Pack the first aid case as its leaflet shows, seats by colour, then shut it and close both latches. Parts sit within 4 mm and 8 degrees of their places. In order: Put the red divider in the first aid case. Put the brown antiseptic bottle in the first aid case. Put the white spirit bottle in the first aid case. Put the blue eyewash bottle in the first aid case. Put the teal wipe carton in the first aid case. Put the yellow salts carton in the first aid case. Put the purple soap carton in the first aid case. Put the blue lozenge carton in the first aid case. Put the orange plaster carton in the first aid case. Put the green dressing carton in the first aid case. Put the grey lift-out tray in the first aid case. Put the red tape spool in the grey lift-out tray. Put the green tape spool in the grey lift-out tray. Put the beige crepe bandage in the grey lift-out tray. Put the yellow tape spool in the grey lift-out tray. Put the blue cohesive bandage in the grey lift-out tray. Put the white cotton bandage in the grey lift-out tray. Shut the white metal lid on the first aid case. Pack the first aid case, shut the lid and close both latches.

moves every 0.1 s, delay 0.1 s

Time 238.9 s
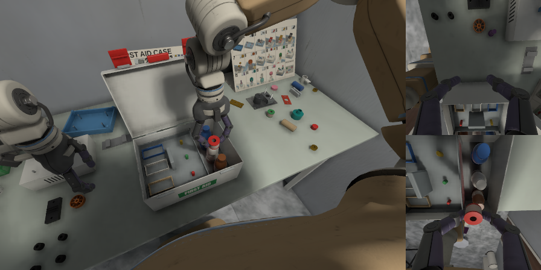C552 R506595315511598484591496541027t500478646i500522646e549503322 L428599293500600500461500592049t500533646i500468646e396503256

R477500480496482500500
R477503480496482500500
R479509482496482500500
R482516485496484500500
R489525489497491501500
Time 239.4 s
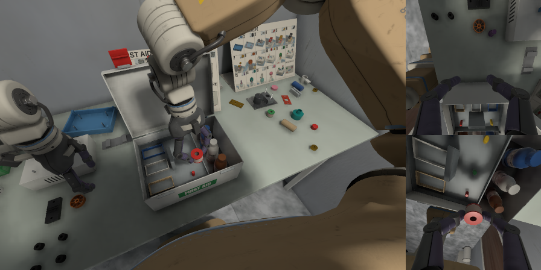C552 R495600306518597481573500568027t500478645i500522646e533506317 L428599293500600500461500592049t500533646i500468646e396503256

R495530494499497501500
R499529497
R501522499
R502511499
R501503499
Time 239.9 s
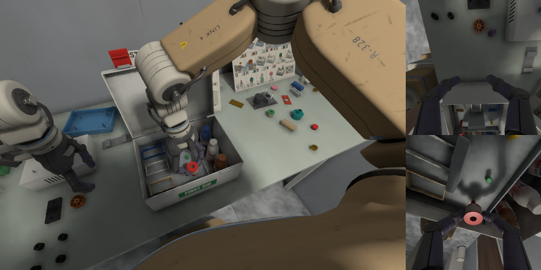C552 R493612304518596481571501570027t500478645i500522646e528515318 L428599293500600500461500592049t500533646i500468646e396503256

hold
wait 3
R502500500
R502500501
hold
hold
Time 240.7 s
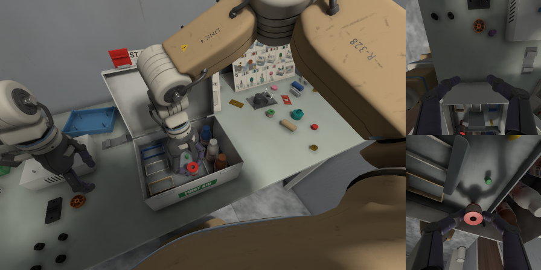C552 R493613305518597481571501570027t500478645i500522646e529515318 L428599293500600500461500592049t500533646i500468646e396503256

hold
R502500497
R502501495501501500500
R501502496
R501502498
R501503499
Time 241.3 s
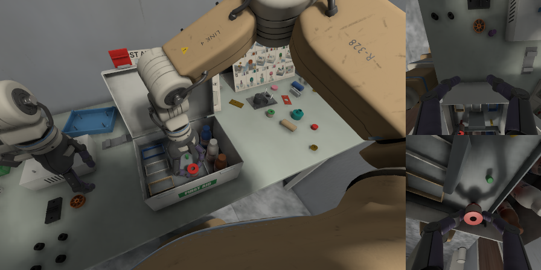C552 R493614304518597482572500570027t500478645i500522646e528515319 L428599293500600500461500592049t500533646i500468646e396503256

R501504499
hold
R502500499500500500500
hold
hold
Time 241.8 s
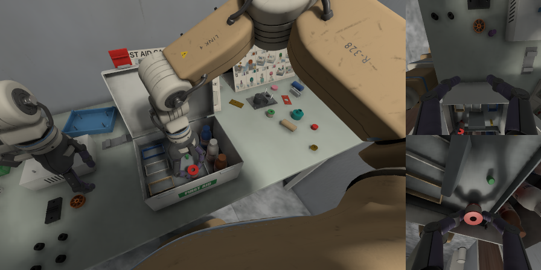C552 R493615303518597481572500570027t500478645i500522646e528517319 L428599293500600500461500592049t500533646i500468646e396503256

R501502500
R501504499
R501505499
R501505499
R501504499
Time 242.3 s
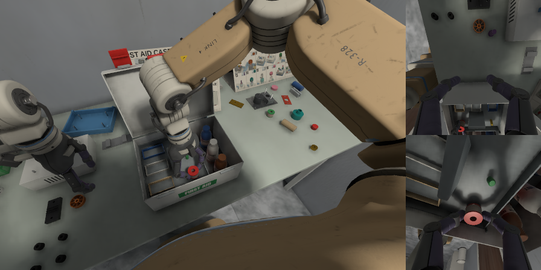C552 R493618304518597481572500570027t500478645i500522646e527518319 L428599293500600500461500592049t500533646i500468646e396503256

R501503499
hold
hold
hold
Rt500507498i500491498
Rt500501500i500499500
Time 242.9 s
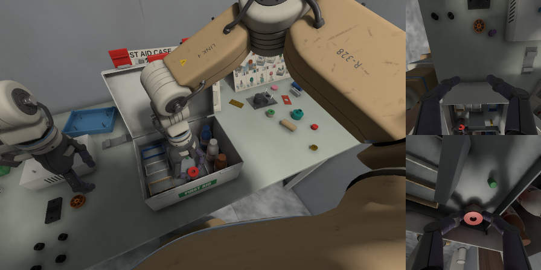C552 R493619304518597481572500570027t500478646i500522646e527519319 L428599293500600500461500592049t500533646i500468646e396503256

Rt500498500i500502500
Rt500496500i500504500
Rt500496500
hold
Rt500498500i500502500
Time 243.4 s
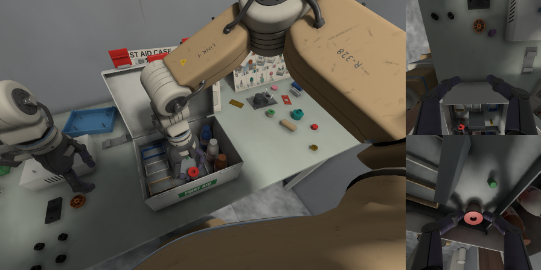C552 R493619304518597481572500570037t500473646i500527647e527519319 L428599293500600500461500592049t500533646i500468646e396503256

hold
Rt500499500
Rt500499500i500501500
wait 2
R501485499
R502469499
R505457502501501500500
R510455507502502500500
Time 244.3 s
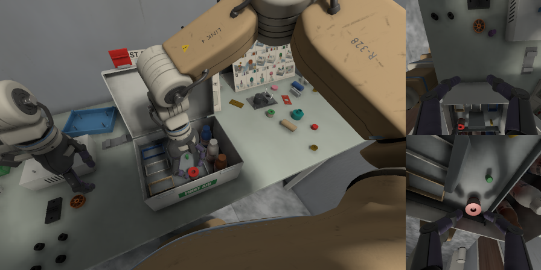C552 R494608304517597482572500569039t500472646i500528647e531511318 L428599293500600500461500592049t500533646i500468646e396503256

R521463517503504499500
R531475527504506499500e531478503
R538488533505508500500
R540495535506508500500
R541498536506508500500
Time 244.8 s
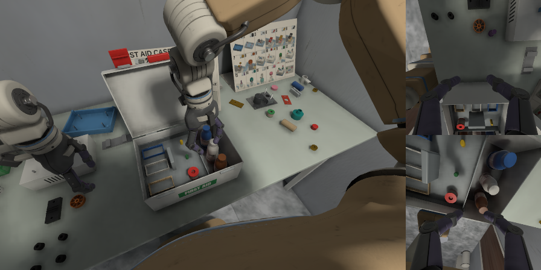C552 R509597319515598488580495560039t500472646i500528647e548501320 L428599293500600500461500592049t500533646i500468646e396503256

R540499536506508501500
R540499535506508501500
R540498535507508500500
R540498536507508501500e534507505
R539499535506507501500
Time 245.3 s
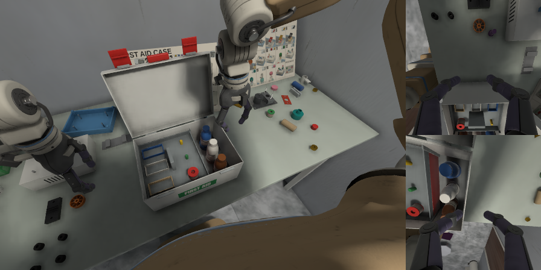C552 R530597339512599497588491547039t500472646i500528647e567502323 L428599293500600500461500592049t500533646i500468646e396503256

R540499535506508501500
R539498535506508501500
R539498536506508501500
R538498535506508502500e524512500
R538498535507508502500e523513500
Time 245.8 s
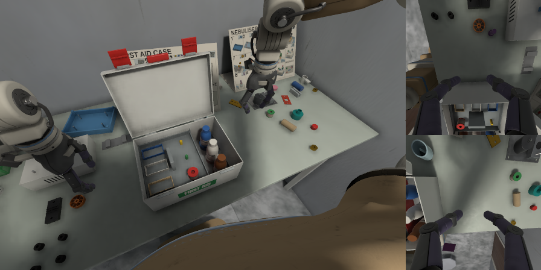C552 R550597358508600505594491533039t500472646i500528647e583506323 L428599293500600500461500592049t500533646i500468646e396503256

R539498535507508502500e519512500
R539498536506508502500e515514501
R538499535506508502500e511514502
R538499535506508502500e508513502
R537500535507508502500e505516504
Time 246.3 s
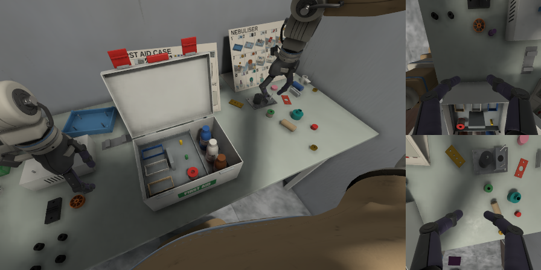C552 R571597378505599513598493518039t500472646i500528647e592513323 L427599293500600500461500592049t500533646i500468646e396503256

R533512531506508502500e503523506
R528525526506508503500e503528507
R516538515506507503500e508534505
R506546506506507503500
R501548500506508503500
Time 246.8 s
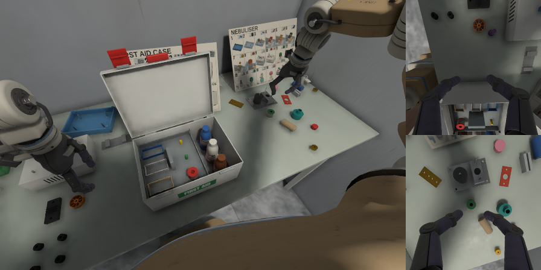C552 R584612390502598521600497503039t500472646i500528647e596527325 L427599293500600500461500592049t500533646i500468646e395503255

R498542499506507503500
R497525498
hold
hold
hold
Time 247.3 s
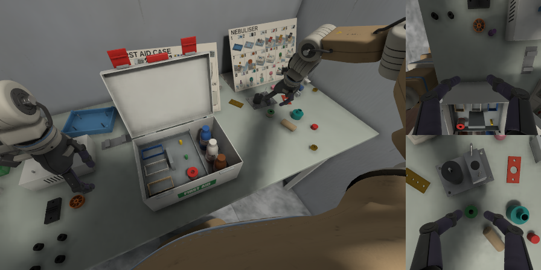C552 R583624390502597526600499497039t500472646i500528647e599534324 L427599293500600500461500592049t500533646i500468646e395503255

hold
hold
hold
R497498497
hold
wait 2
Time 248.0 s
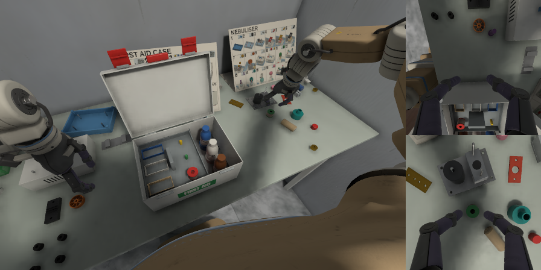C552 R583624390501597526600499497039t500472646i500528647e599534324 L427599293500600500461500592049t500533646i500468646e396503256

R499507497t500494500i500506500
R498517496
R498521497
R499521498
R499518498
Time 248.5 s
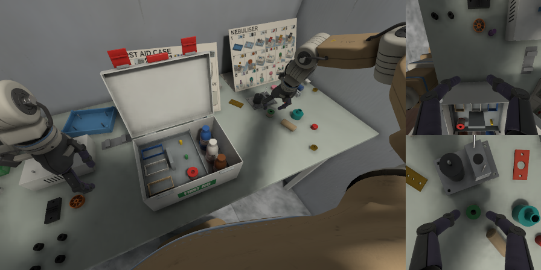C552 R582632389501597526600499497050t500466646i500533647e597538325 L427599293500600500461500592049t500533646i500468646e396503256

R500513498
R499506498
hold
R499498498
R500498498
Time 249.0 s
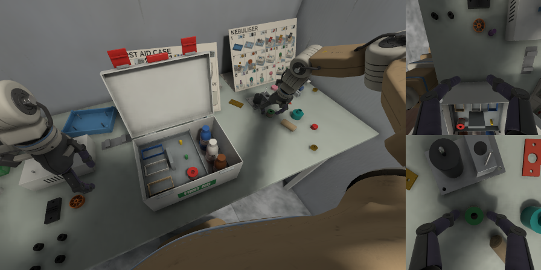C552 R582637389501597526600499497051t500466646i500533647e596541326 L427599293500600500461500592049t500533646i500468646e396503256

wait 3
R500498498
hold
hold
Rt500506500i500494500
Rt500512500i500488500
Rt500512500i500488500
Rt500505500i500495500
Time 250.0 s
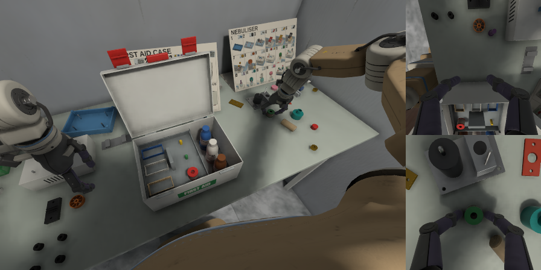C552 R582637389501597526600500497032t500476646i500524647e596541326 L427599293500600500461500592049t500533646i500468646e396503256

Rt500504499i500493498
Rt500508497i500487495
Rt500513496i500480493
Ri500482494
Rt500513496i500482494
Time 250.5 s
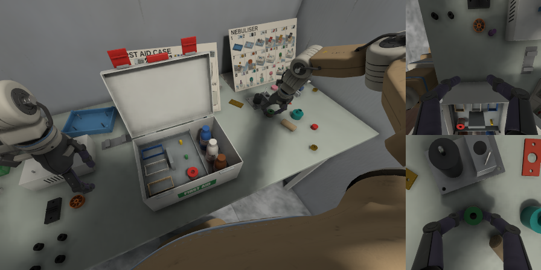C552 R582637389501597526600499497027t500478646i500522646e596541326 L427599293500600500461500592049t500533646i500468646e396503255

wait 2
R500483498
R500467498
R500454498500497500500
R499447498499494500500
R500445498498491499500
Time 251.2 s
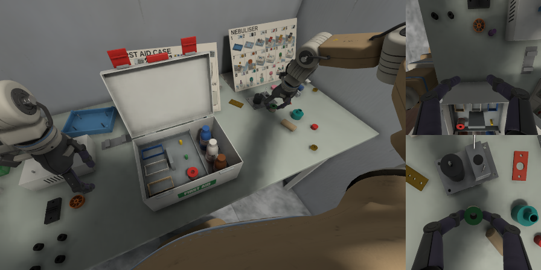C552 R582623389500596527600500500027t500478646i500522646e601532323 L427599293500600500461500592049t500533646i500468646e395503255

R498444498498489499500
R492447493498488499500
R483452486498487500500
R471466477498486500500
R462482470498487500500
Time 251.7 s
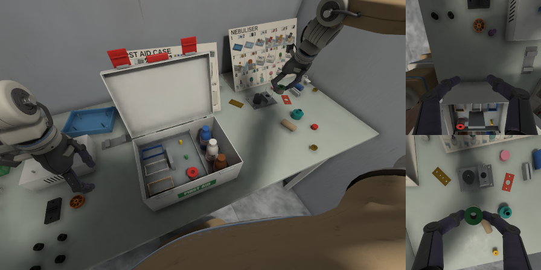C552 R578597386496597524598499521027t500478646i500522646e602520320 L427599293500600500461500592049t500533646i500468646e396503255

R457493466498487499500
R455497467499487500500
R454498466499486500500e490493504
R456499466498487501500
R456499465498487501500
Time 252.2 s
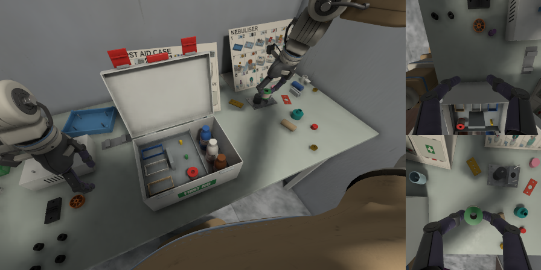C552 R555595369491597521590498544027t500478646i500522646e600517320 L427599293500600500461500592049t500533646i500468646e396503256

R456499465499487501500
R455499465499486501500
R455499466499486501500
R455499466500487501500e473492509
R456499466500487501500e470492508
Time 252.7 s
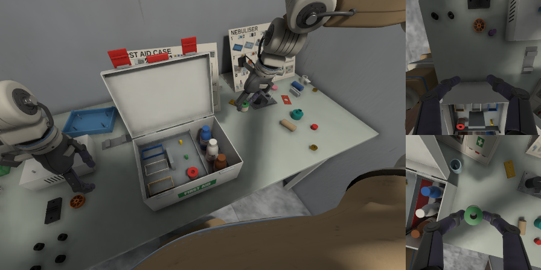C552 R532595352486597518577499564027t500478646i500522646e590514324 L427599293500600500461500592049t500533646i500468646e396503256

R455498466500486501500e467493508
R456499466500486502500e465495507
R457499467500487502500
R456499466500487502500 L500499498
R456499466500487501500
